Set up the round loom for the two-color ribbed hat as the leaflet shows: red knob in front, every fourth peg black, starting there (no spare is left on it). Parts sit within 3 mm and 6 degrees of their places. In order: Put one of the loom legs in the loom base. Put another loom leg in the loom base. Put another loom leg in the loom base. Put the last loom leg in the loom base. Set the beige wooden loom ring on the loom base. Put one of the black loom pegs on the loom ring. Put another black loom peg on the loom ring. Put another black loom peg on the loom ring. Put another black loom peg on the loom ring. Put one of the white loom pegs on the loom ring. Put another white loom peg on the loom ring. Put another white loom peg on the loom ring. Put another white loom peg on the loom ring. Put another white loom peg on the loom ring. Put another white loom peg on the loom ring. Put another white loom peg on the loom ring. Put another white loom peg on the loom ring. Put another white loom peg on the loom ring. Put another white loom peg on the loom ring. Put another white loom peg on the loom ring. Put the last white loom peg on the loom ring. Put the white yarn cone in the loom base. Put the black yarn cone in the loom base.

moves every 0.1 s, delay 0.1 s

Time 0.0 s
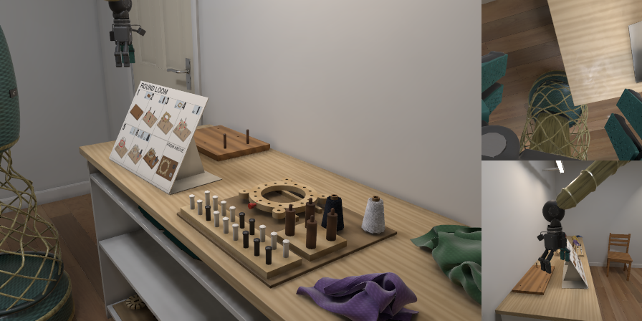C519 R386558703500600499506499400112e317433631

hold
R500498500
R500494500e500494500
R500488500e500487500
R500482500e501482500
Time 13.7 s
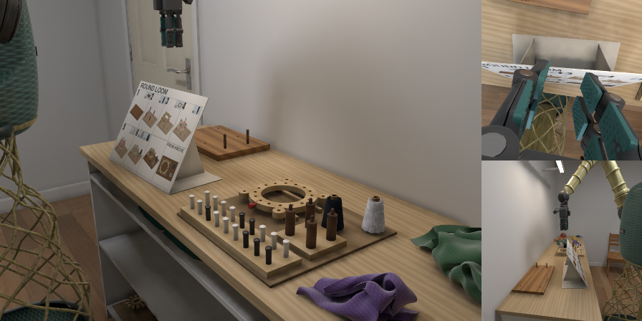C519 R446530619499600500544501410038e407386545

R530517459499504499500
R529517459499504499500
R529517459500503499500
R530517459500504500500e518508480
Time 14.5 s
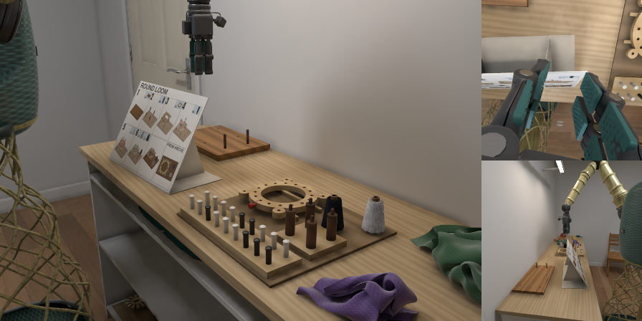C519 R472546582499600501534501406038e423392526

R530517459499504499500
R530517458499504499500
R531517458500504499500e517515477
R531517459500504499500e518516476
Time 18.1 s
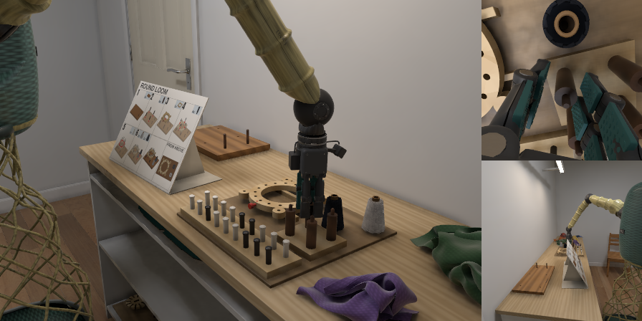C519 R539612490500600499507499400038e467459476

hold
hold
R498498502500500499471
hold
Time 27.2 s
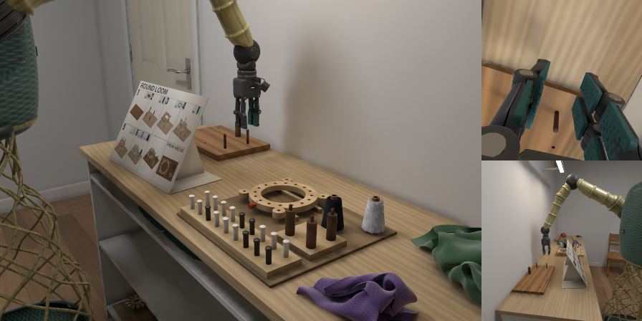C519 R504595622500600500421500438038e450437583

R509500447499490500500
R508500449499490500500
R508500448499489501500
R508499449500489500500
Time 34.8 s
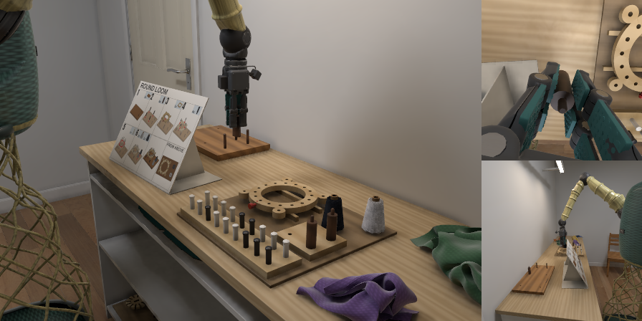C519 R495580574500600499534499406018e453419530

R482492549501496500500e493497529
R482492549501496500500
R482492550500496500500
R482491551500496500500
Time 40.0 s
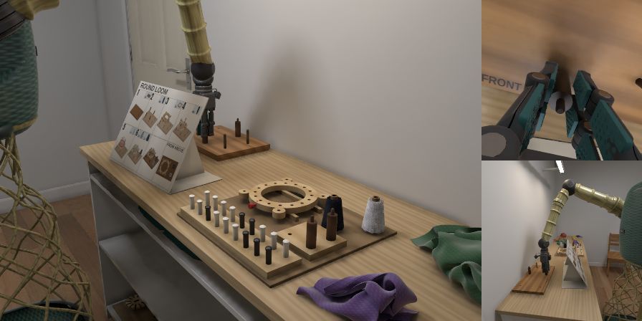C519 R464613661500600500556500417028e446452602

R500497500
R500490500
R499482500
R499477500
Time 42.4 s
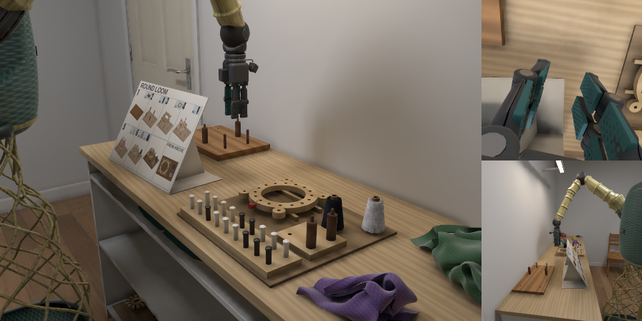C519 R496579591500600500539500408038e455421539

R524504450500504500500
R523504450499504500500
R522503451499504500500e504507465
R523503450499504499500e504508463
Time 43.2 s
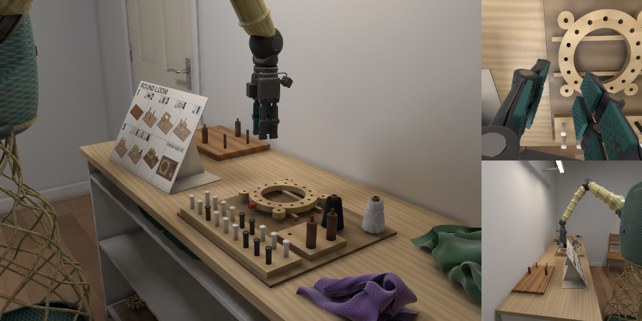C519 R517583546500600500527501404038e459428504

R523503450499504499500e500513467
R523503450499504500500e500515465
R523504450499504500500e500516468
R523504450500504500500
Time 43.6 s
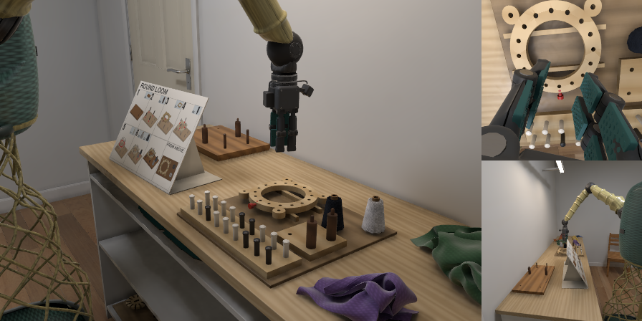C519 R527584524500600500521500402038e459434488

R523504451500504499500
R523503450499504499500
R523504451499504500500e500519476
R523506451499505500500e500522475
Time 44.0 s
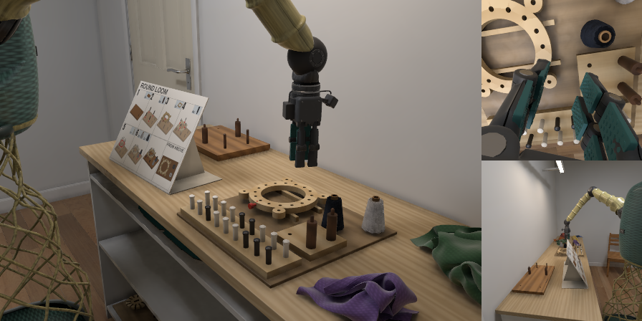C519 R537586501500600500515500401038e458442475

R522510452499504499500
R521518455500503499500
R517523463500503499500
R509524479
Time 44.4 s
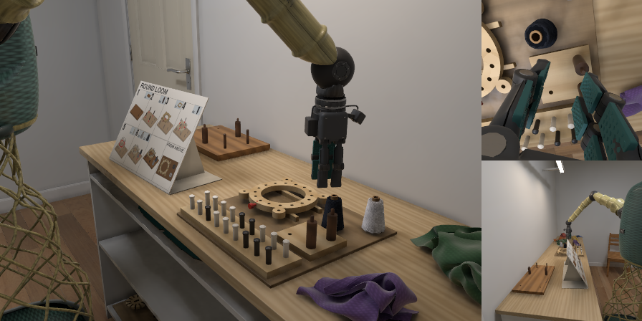C519 R547591480500600501509501400038e459453465

R503519492499501499500
R499508501
hold
R496494506
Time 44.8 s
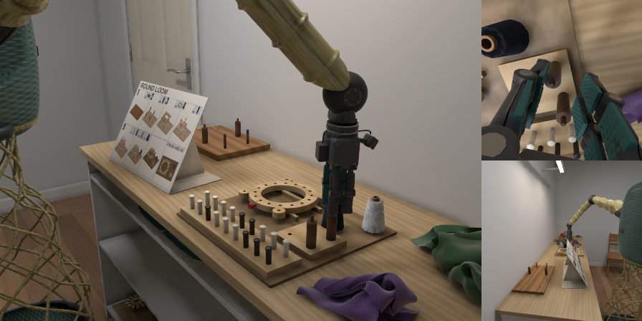C519 R551601472499600501507501400038e461459464

hold
hold
R495496509
R495496510
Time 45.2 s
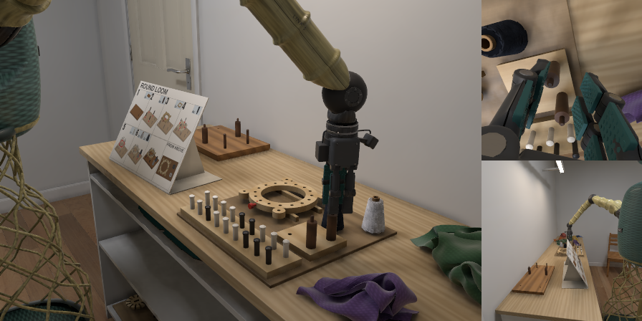C519 R551600472500600500507500400038e460455466

R495498510
R496499508
hold
hold
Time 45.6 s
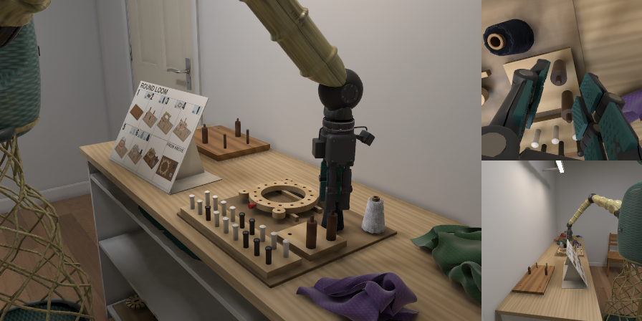C519 R549599474500600500507500400038e460452467

R499502503
hold
hold
hold
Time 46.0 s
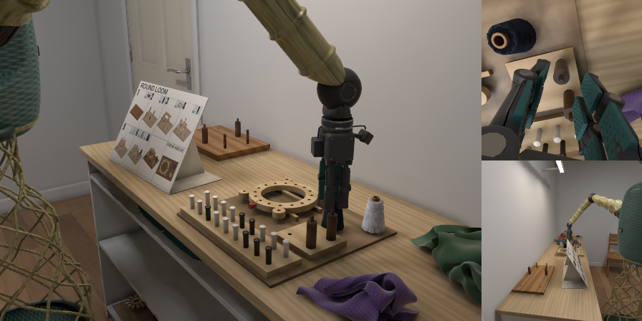C519 R549599475500600500507500400038e460453467

R500503502
R501503503
R501503503
hold
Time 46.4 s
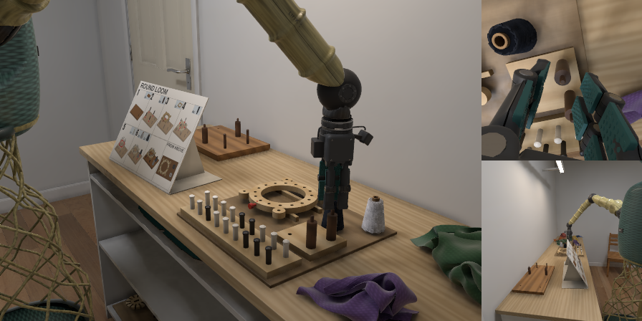C519 R549600475500600500507500400038e461455467

hold
hold
R499509500e504523490
R499518499
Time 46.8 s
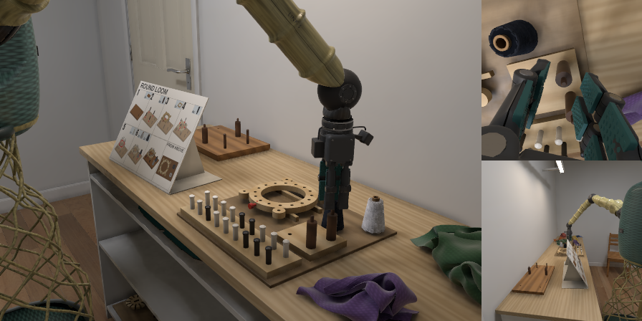C519 R549600476500600500507500400038e461457466

R500524498
R501524498
R500522498
R499517498
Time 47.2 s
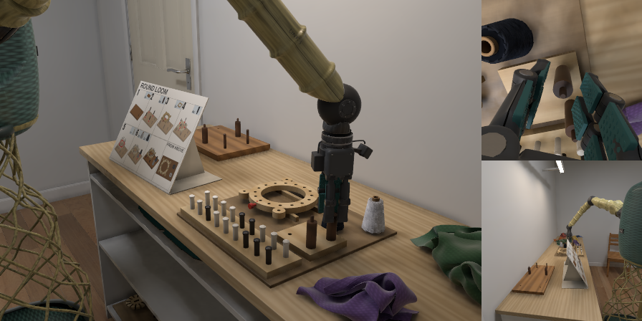C519 R549608475500600500507500400038e464464466

R499509499
hold
hold
hold
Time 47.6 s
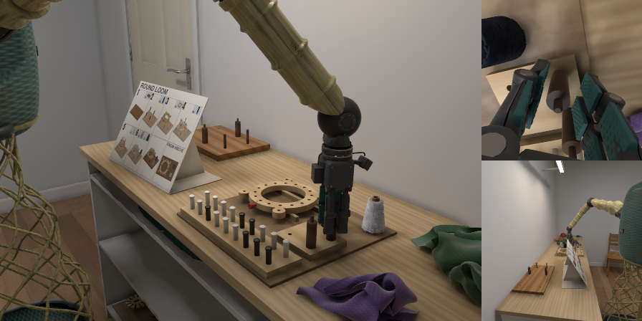C519 R549614474500600500507500400038e465468466

hold
R498498503500500500471
hold
hold
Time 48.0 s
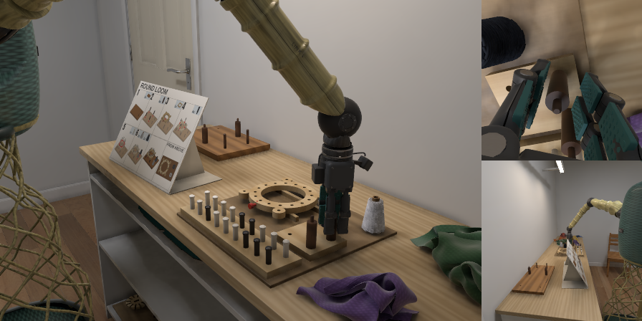C519 R550614474500600500507500400035e465467466

hold
R498498502
R498493502
R498486502
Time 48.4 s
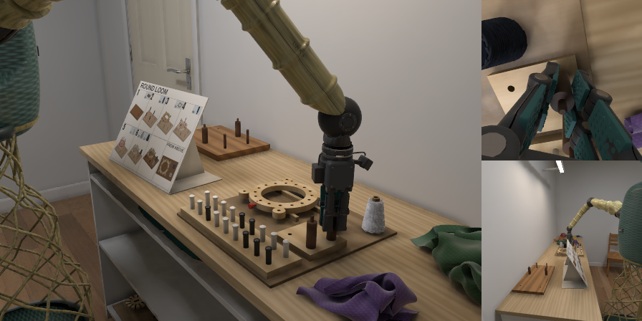C519 R550613475500600501507501400018e465466466

R498477502499500500500
R498469504e494498491
R496460513500501500500e493491493
R492456522500503501500e493485499
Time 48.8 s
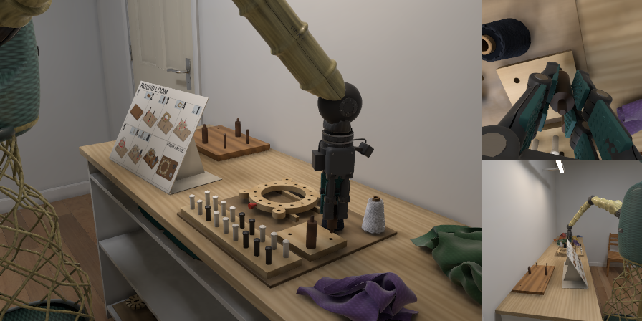C519 R549604474501600500507500400018e462458466

R488464536499505501500e498485510
R484478549499506501500e504490518
R483490555500507500500e509497522
R482497556500507500500e511502523
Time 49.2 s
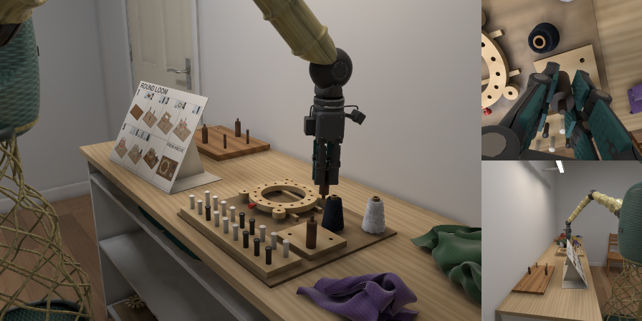C519 R545590487500600500500500400018e458443474

R481500555500507501500e512506522
R482501554500507501500e511506522
R483502553501508500500
R484503551501508500500
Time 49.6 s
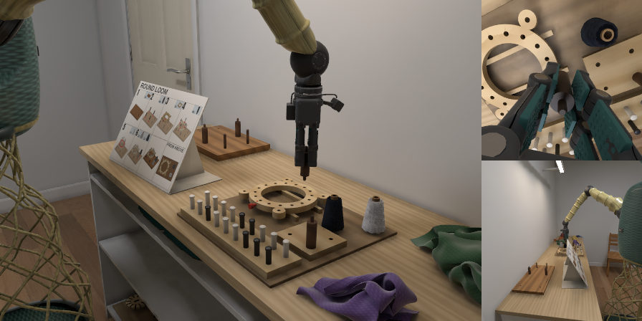C519 R537588512500600499489499401018e461436492

R485503550501508500500
R485504548501508500500
R486505546501507501500e504500531
R487505545501507501500
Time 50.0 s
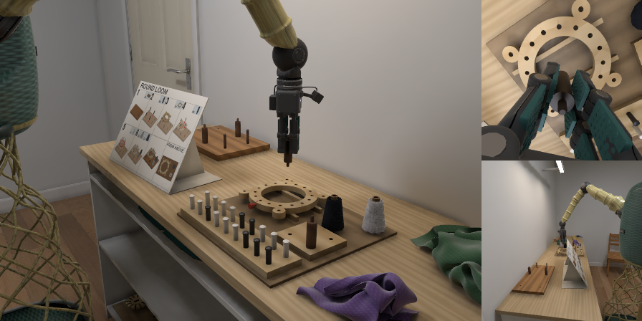C519 R529589536501600499477499403018e464434509

R484503549501508500500
R481499554501508500500
R479498556500508500500
R480498555500507500500e496498540
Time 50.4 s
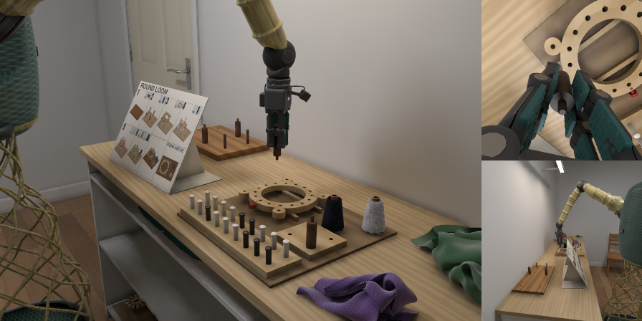C519 R523591557500600500465500406018e464432528

R481499553500507500500e495500537
R483502550501508500500e494501538
R485503548501508500500e491501541
R484501551500508500500e490501540
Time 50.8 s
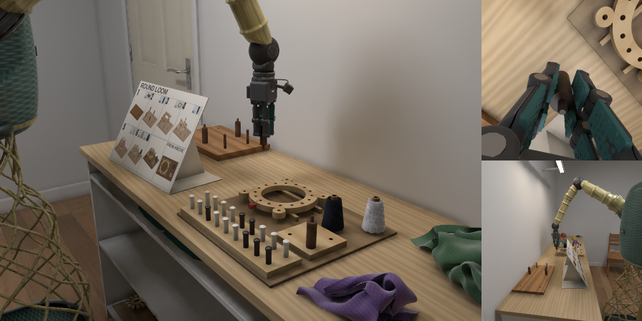C519 R515591581500600499455500411018e461431547

R481500553500508500500e488502541
R481499554500507500500
R483500552500507500500
R483501551501508500500
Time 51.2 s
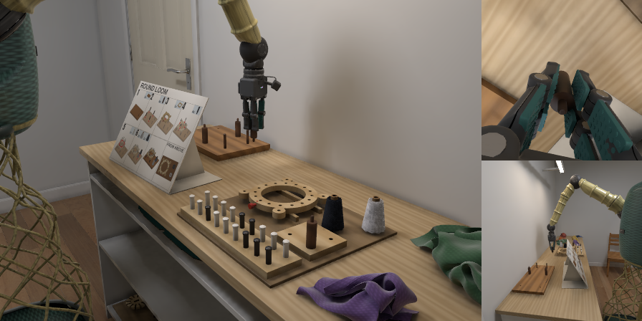C519 R508591604500600499444499417018e456432566

R483501551501508500500
R483500553501507500500
R482501553500507500500e483508535
R482501552500508500500e483509534
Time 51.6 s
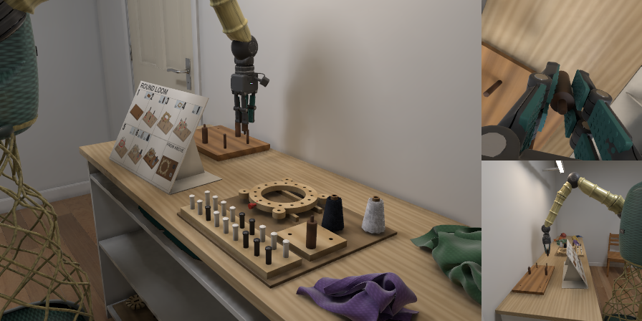C519 R501592627500600500435500424018e448435584

R483501552501508500500e481510534
R483501551501507500500e480511533
R482501552500507500500e480512532
R482500552500508500500e479513532
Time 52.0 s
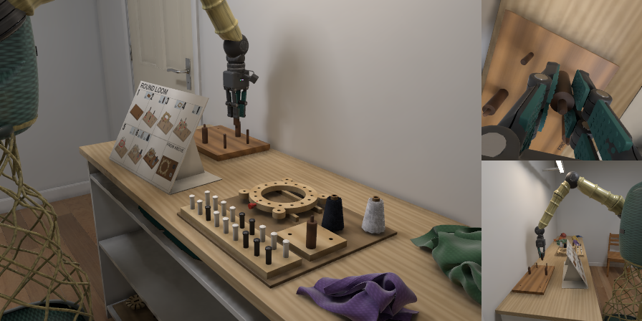C519 R493593650500600500426499432018e440440599

R482501552500508499500e479515531
R483501552501508499500e479516529
R483500552501507500500
R482501552501507500500e485520524
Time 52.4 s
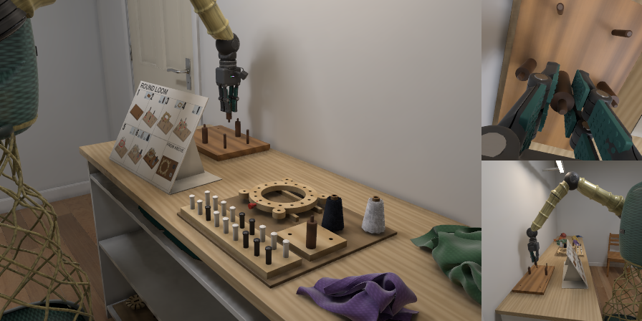C519 R486593673500600499419500442018e431446613

R483501552500508500500e496521514
R483502551500508500500e504524509
R484502550501507500500e506527509
R484503548501507500500e503528510
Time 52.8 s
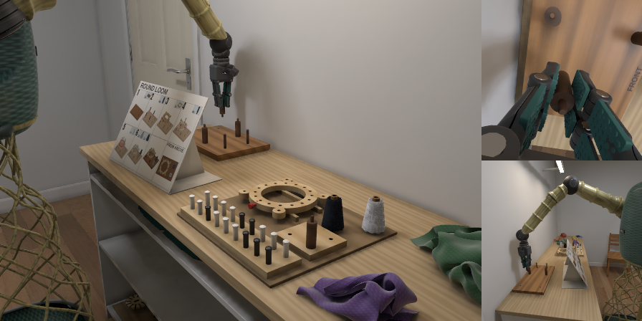C519 R478593696500600499412499452018e428456622

R488506536501506500500e503526509
R492510521e504520504
R497508508501501500500e504511501
Re502503500
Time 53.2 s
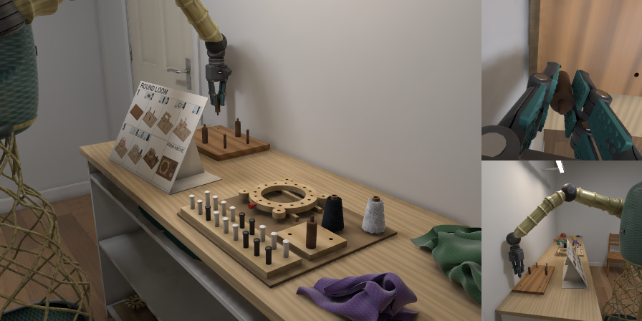C519 R473596712500600499409499459018e429468625

R500499500
hold
hold
hold
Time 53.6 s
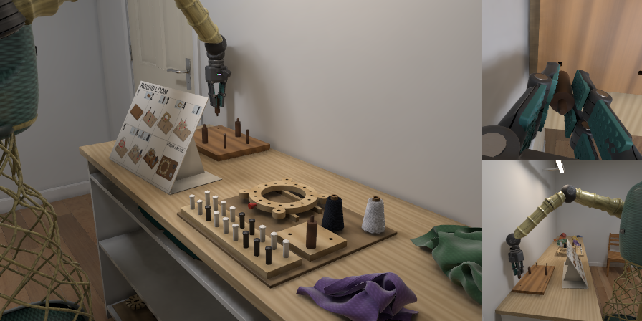C519 R473597712500600500409500459018e430469625

R500499499
R500498498
R500498498
hold
